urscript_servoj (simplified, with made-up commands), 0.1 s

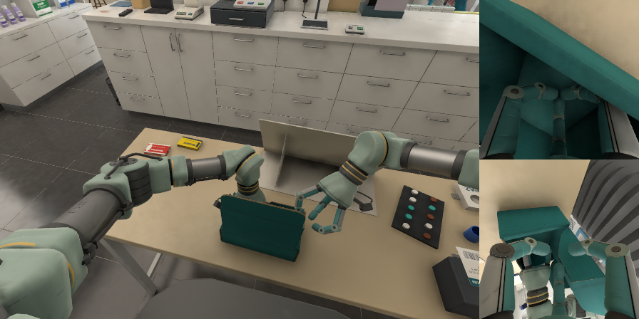R joints 85 30 -110 82 -70 79 40, 441 -81 130, -45 46 -76, -73 30 61, 33, tips 0 -24 133, 21 13 133, -21 12 133. L joints 60 21 -82 81 -132 97 84, 462 65 4, -20 -14 -97, 53 81 -23, 6, tips 0 11 132, 9 -6 132, -9 -6 132. Torso joints 482. Base. Camera 101 18 670, 68 16 -71, 23 -97 0
right: servoj([1.4902, 0.5273, -1.9253, 1.4358, -1.2181, 1.3852, 0.7034])
right: rq_move(196)
right: set_thumb([0.000, -0.024, 0.133])
right: set_index([0.021, 0.013, 0.133])
right: set_middle([-0.021, 0.012, 0.133])
left: servoj([1.0497, 0.3706, -1.4377, 1.4066, -2.3028, 1.6992, 1.4588])
left: rq_move(245)
left: set_thumb([0.000, 0.011, 0.132])
left: set_index([0.009, -0.006, 0.132])
left: set_middle([-0.009, -0.006, 0.132])
set_torso([0.482])
set_base([0.000, 0.000, 0.0000])

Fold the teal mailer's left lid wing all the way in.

right: servoj([1.5032, 0.5552, -1.9302, 1.4418, -1.2197, 1.4110, 0.6755])
right: set_thumb([0.000, -0.025, 0.133])
right: set_middle([-0.021, 0.012, 0.132])
left: servoj([1.0306, 0.3630, -1.4362, 1.3659, -2.2856, 1.6815, 1.4235])
left: rq_move(229)
left: set_thumb([0.000, 0.023, 0.140])
left: set_index([0.010, -0.006, 0.132])
set_base([0.000, 0.000, 0.0002])
